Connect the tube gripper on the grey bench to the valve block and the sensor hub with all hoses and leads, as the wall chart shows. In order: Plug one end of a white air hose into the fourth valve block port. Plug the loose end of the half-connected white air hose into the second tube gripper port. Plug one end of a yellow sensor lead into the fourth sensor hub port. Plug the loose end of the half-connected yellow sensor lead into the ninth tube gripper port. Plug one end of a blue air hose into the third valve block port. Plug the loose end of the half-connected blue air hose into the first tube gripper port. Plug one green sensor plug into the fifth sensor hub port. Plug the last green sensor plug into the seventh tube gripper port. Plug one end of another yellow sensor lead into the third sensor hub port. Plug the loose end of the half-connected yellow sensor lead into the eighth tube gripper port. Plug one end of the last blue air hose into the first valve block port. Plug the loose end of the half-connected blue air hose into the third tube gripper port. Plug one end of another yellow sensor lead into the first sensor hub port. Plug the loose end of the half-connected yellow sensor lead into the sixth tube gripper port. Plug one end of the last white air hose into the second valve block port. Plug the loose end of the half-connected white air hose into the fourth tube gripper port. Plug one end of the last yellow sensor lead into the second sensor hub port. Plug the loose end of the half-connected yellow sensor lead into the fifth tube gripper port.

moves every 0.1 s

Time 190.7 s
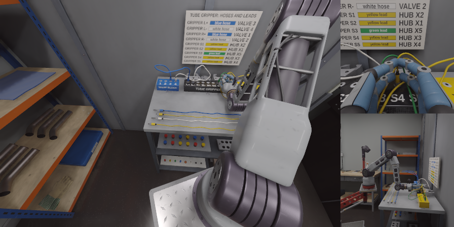C548 R594604422508496600600498492000t518497646i518506646m482511645r482489646e579515338

R500499501t500525483i500464475m500465478r500537476
R500500500t500508493i500484489m500482491r500519490
Rt500486499i500509499m500505499r500495499
R500500499t500479501i500519501m500513502r500486501
R500500498m500515502r500485501
R500501495m500515502r500485501
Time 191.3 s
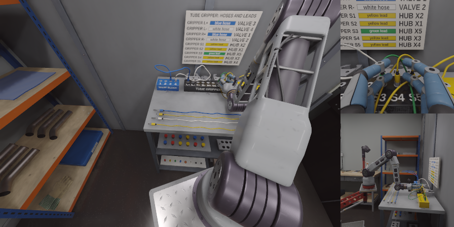C548 R594604421508495600600498492029t518477647i518522646m482521646r482479646e579515338

R498500487498501501500m500512501r500488501
R497498478495502501500m500510501r500490501
R495495469491502496500
R494493464488502489500m500502500r500501500
R491490466485501479500m500498500r500505500
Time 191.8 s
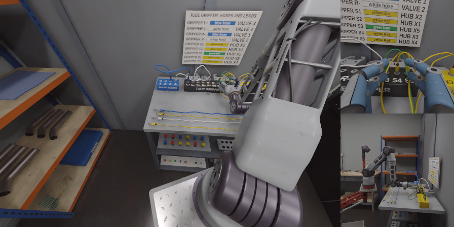C548 R592602407511508599599487490033t518475647i518525647m482531647r482470647e578506331

R488489471483498470500m500494500r500506500
R485489477482495466500
R484490480482493465500
R482491482482491465500
R481491484483489465500
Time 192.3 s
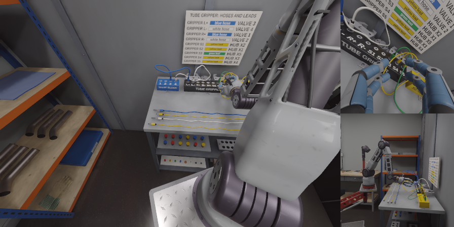C548 R584598396512532594573433513033t518475647i518525647m482526647r482475647e567488315

R479491486484487466500
R478492486484485467500
R476492487485483467500
R475493488485482467500
R474494488486480468500
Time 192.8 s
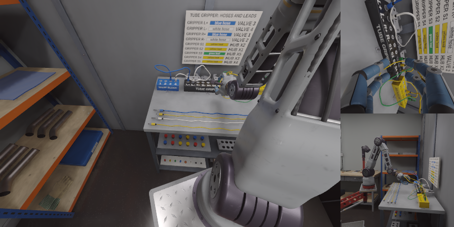C548 R572594389510550586516414548033t518475647i518525647m482525647r482475647e555477300

R473494488486478469500
R472495489487477470500
R470495490487476471500
R469496490487475472500
R469496490488473473500
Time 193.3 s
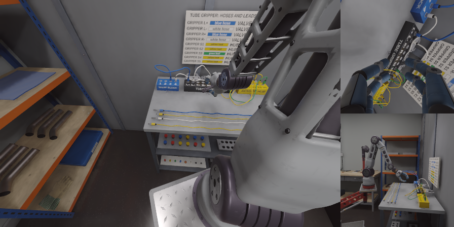C548 R557592382505565576451435558033t518475647i518525647m482525647r482475647e545472287

R468498490488472474500
R468499490488471475500
R466500490489470476500
R466500490490469477500
R465501491489468478500
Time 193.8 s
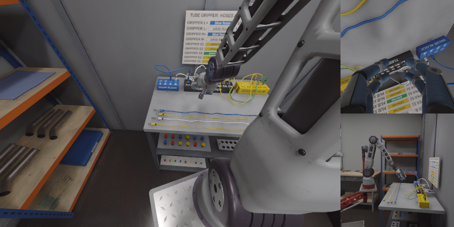C548 R540592377499578563407476527033t518475647i518525647m482525647r482475647e540470279

R465501491489468479500
R465503491490468480500
R464504491490467482500
R463506492490466483500
R462507491489465484500
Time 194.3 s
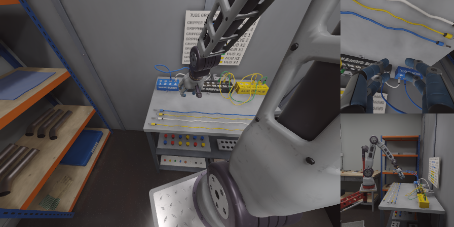C548 R522594372495589546405510470033t518475647i518525647m482525647r482475647e537470278

R462507492489464484500
R464508493489465485500
R464510493488464487500
R465512493488464488500
R465514494487464489500
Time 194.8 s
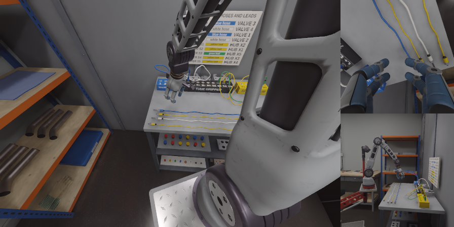C548 R504600367496597523446517418033t518475647i518525647m482525647r482475647e530472287

R466517496486464489500
R472520498487468491500
R478521499488473494500
R486521500490482496500
R491520502493490497500
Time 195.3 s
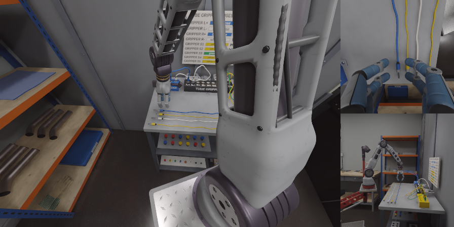C548 R492610366503600501490502400033t518475647i518525647m482525647r482475647e520479303

R496513502496495498500
hold
hold
hold
hold
R500507501t500504500i500497500m500496500r500503500
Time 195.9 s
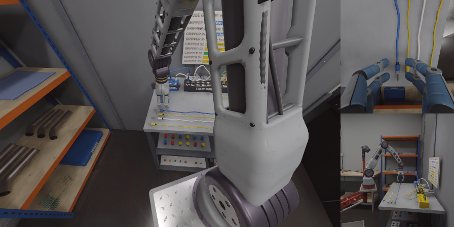C548 R491612366504600499493499400033t518475647i518525647m482525647r482475647e518482307

R501515501501501501500t500506500i500495500m500494500r500505500
R501520501m500494500r500505500
R500518500501501500500t500502499i500498499m500497499r500502499
R499515501t500506498i500492498m500491497r500508498
R500511500t500501500i500498500m500499500r500502500
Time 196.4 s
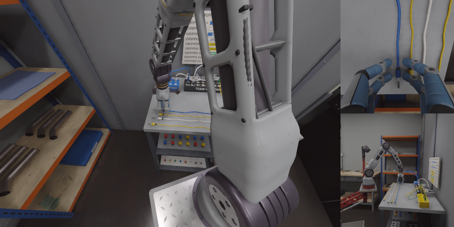C548 R492621367503600500492500400018t518483646i518517645m482516646r482482646e515485311

R500508501
R500507500m500503501
R500504501
R500502502t500499500
R500503502
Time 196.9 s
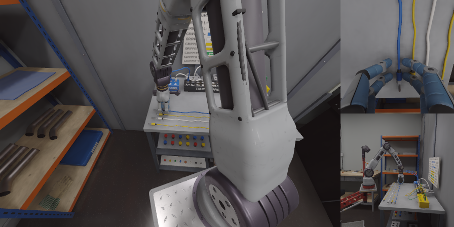C548 R492623367503600500492500400020t518482647i518518646m482519646r482482646e515486313

R500505502
R500506501
R500508502
Rm500500501
Rr500498501
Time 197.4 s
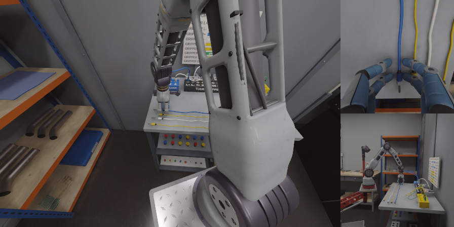C548 R492624368502600500492500400021t518481647i518518646m482519645r482483646e515487315

Rm500500502
Rr500497502
Rt500502500r500499501
Rt500505500i500496500m500497501r500503501
Rr500503501
Rt500505500r500503501
Rt500505500i500496501r500504501
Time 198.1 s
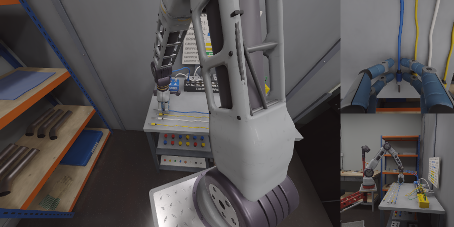C548 R492624368502600500492500400011t518487647i518515646m482518646r482485646e515487315

Rt500505500i500496501m500497501r500504501
Rt500505500i500496500m500497501r500504500
Rt500505500i500495500m500496501r500505500
Rt500505500i500495500r500505500
Rt500505500i500495500m500496501r500501501
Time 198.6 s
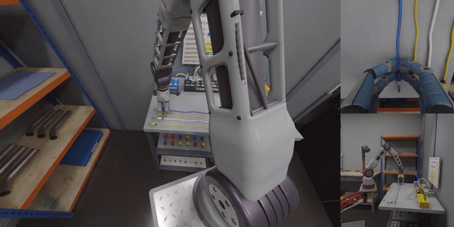C548 R492624368502600500492500400003t518493647i518512647m482516646r482489647e515487314

Rt500502499i500498499m500500501
Rt500513493i500481491m500483493r500517492
Rt500524486i500466480m500467483r500532481
Rt500532479i500456469m500458473r500541470
Rr500540471
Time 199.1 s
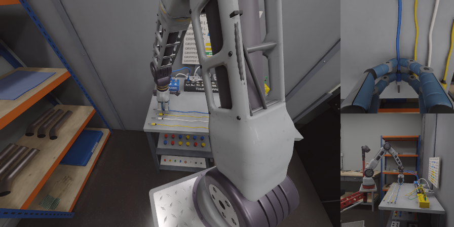C548 R492624368503600500492500400001t518494647i518511647m482514645r482492645e514487315

hold
R501508500500500500500
hold
Rr500539472
R501506500
R501500499
R501491500
